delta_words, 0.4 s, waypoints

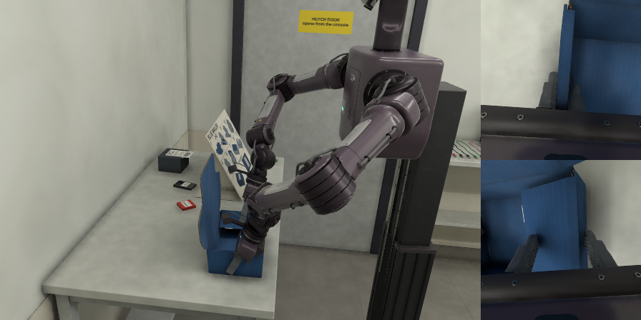R 31 671 1169, -29 92 -26, 9 29 95, 62. L -1 716 957, -42 91 4, 11 0 99, 9. Base. Camera 742, 1 37 93, 100 -3 0

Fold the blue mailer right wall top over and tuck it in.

R down 2 away 2 tipaway 1 L up 1 away 1 tipaway 0 close 9 B500500500
